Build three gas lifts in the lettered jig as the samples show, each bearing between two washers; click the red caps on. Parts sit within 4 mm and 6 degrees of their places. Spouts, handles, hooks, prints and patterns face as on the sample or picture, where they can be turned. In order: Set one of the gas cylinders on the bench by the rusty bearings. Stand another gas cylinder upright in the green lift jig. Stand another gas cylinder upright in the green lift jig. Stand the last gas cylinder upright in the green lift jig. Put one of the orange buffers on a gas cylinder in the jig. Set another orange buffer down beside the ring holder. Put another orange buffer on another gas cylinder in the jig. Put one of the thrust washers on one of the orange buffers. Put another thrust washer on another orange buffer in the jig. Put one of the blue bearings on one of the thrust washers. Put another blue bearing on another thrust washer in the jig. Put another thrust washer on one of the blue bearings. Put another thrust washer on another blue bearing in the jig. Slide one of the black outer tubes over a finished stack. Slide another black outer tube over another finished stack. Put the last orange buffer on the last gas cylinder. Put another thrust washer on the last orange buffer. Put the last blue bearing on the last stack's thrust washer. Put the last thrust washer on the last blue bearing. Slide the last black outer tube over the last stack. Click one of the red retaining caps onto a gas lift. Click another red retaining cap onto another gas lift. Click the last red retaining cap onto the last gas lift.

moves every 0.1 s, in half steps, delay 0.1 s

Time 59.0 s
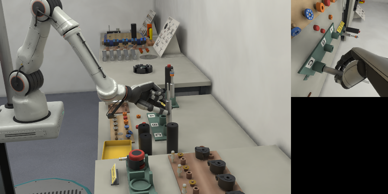C520 R520638593587545479524499597018t516546675i533584677m508587677r486560579l469560572e401523595

R498552501
R499538502t508532488i499491497m500482492r499501500
R500514500t503515494i499492498m500493498
Rt503515494
Rt500487506i501505503m500505505r500497515l501496513
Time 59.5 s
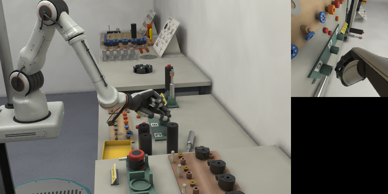C520 R520646593586545479524499597000t521564671i533575675m508575673r485561579l469560572e406526593

Rt500489505i501506503m500506504r500497514
Rt501503500i500499500m500499500r500498509l501498508
Rt500497502i500500501m501501501r500500503l501500503
Rt501507499i499497499m500497499r500500499l501500499
Rt499492503i501503501m500504502r500500501l501500500
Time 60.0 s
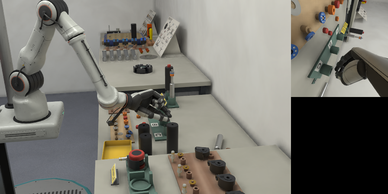C520 R519646593586546479525499597000t522558675i533578677m509578677r486557593l470556584e406526593

Rt500490502i501507501m500508502r500500501l500500501
Rt499483501i501513501m500513501
Rt500483500i500516500m500515500
Rt500488500m500511500
R496498501
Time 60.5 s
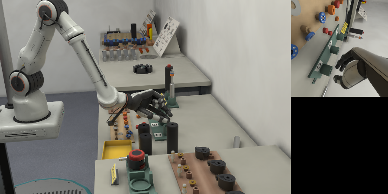C520 R519646593586546479525499597034t521539676i534594678m509594678r486557594l470556585e406526593

hold
R494498500
R489498501
R478496504
R454490510
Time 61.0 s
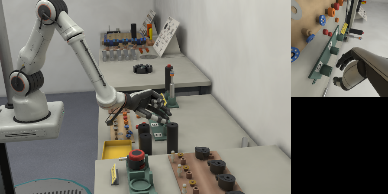C520 R517646594586546479524499597038t521537677i534596678m509596678r486557594l470556585e405525594

R436486521501498504500
R428482540502496515500
R435482553505492526500
R450484559508488531500
R460486560509486536500
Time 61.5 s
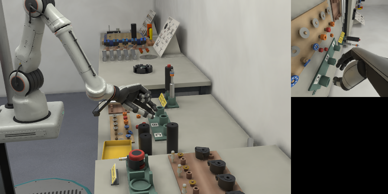C520 R500643605579559485519499598038t521537677i534596678m509596678r486557594l470556585e389517601

R467486559508486538500
R469486558508488538500
R469488558508488538500
R469488560508486538500
R471488560509486536500
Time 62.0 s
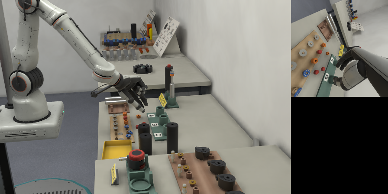C520 R490641622556583499508496600038t521537677i534596678m509596678r486557594l470556585e383515605

R471490560508486538500
R469490560508488538500
R469490558509488536500
R469492558511486536500
R471492560510486538500
